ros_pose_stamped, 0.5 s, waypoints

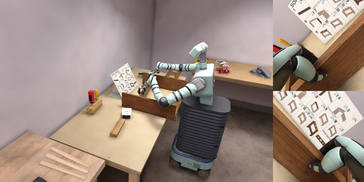R 633 -192 857, 1 0 -100, 99 10 1, 13, tips 13 25 104, 14 50 105, 3 51 105. L 595 186 856, 0 0 -100, -100 -10 0, 13, tips 12 -26 105, 15 -51 105, 4 -51 105. Base. Camera 42 1767 1787, 32 -82 -47, -92 -38 4
right_pose: {position: {x: 0.6332, y: -0.1917, z: 0.8570}, orientation: {x: 0.670, y: 0.742, z: 0.002, w: 0.004}}
right_gripper: {position: 0.0131}
right_thumb: {thumb_x: 0.0132, thumb_y: 0.0250, thumb_z: 0.1041}
right_index: {index_x: 0.0138, index_y: 0.0504, index_z: 0.1051}
right_middle: {middle_x: 0.0034, middle_y: 0.0511, middle_z: 0.1049}
left_pose: {position: {x: 0.5949, y: 0.1855, z: 0.8559}, orientation: {x: 0.741, y: -0.671, z: 0.000, w: 0.000}}
left_gripper: {position: 0.0130}
left_thumb: {thumb_x: 0.0122, thumb_y: -0.0255, thumb_z: 0.1045}
left_index: {index_x: 0.0149, index_y: -0.0508, index_z: 0.1052}
left_middle: {middle_x: 0.0037, middle_y: -0.0514, middle_z: 0.1051}
base: {forward: 0.0000, left: 0.0000, turn_left: 0.000}

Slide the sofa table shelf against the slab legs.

right_pose: {position: {x: 0.6182, y: -0.1934, z: 0.8561}, orientation: {x: 0.701, y: 0.713, z: 0.003, w: 0.003}}
right_gripper: {position: 0.0005}
right_thumb: {thumb_x: 0.0162, thumb_y: 0.0520, thumb_z: 0.0921}
right_index: {index_x: 0.0170, index_y: 0.0315, index_z: 0.0973}
right_middle: {middle_x: 0.0034, middle_y: 0.0421, middle_z: 0.1011}
left_pose: {position: {x: 0.6103, y: 0.1862, z: 0.8552}, orientation: {x: 0.713, y: -0.701, z: 0.003, w: -0.001}}
left_gripper: {position: 0.0000}
left_thumb: {thumb_x: 0.0161, thumb_y: -0.0547, thumb_z: 0.0912}
left_index: {index_x: 0.0168, index_y: -0.0297, index_z: 0.0960}
left_middle: {middle_x: 0.0043, middle_y: -0.0418, middle_z: 0.1011}
base: {forward: 0.0000, left: -0.0002, turn_left: 0.000}
